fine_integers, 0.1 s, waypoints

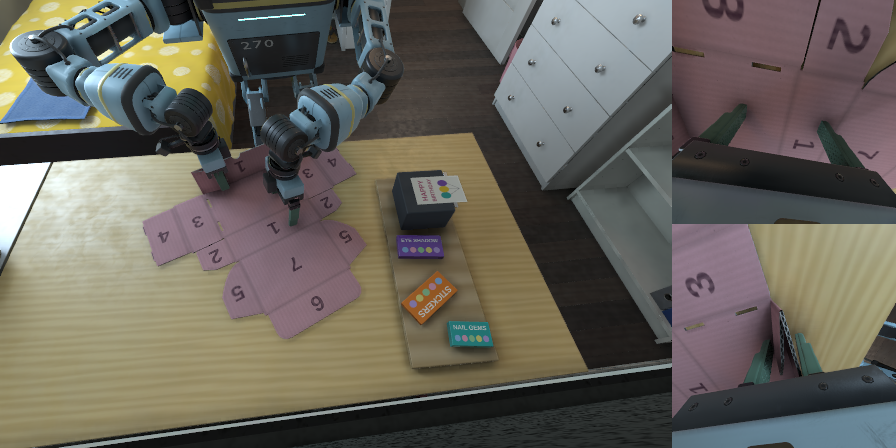R 502 -197 25, 1 1 -100, -96 -28 -1, 32. L 603 -49 16, 4 -13 -99, 96 28 0, 99. Base. Camera 1057 -25 653, -50 12 -86, 21 98 2
50176,-19653,2543,-25020,18756,6,3207,60277,-4936,1595,18137,24220,-1278,9936,0,0,0

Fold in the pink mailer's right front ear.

50707,-20141,5148,-24990,18830,77,5076,60304,-4973,511,18122,24299,-1320,10042,5,2,-2
